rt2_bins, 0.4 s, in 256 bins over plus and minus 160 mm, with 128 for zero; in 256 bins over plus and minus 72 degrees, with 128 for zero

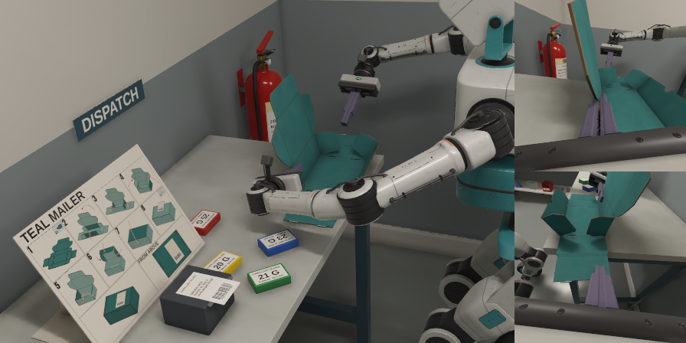R 548 -247 850, 9 80 -59, 99 -10 1, 0. L 566 114 859, 5 -98 -17, -97 -9 24, 2. Base. Camera -100 1562 1698, 43 -78 -47, -89 -44 -9

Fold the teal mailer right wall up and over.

0 132 123 107 137 127 120 255 128 128 170 128 128 128 254 128 128 128
